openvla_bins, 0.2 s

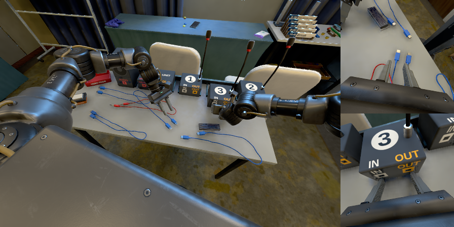R 279 -29 737, 14 -15 98, 98 15 -11, 69. L -11 -14 682, 42 83 37, -74 55 -39, 32. Base. Head 24 54. Camera 605, 0 -59 -81

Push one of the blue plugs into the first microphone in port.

128 121 133 128 128 128 161 139 145 133 127 129 131 74 128 128 128 128 128
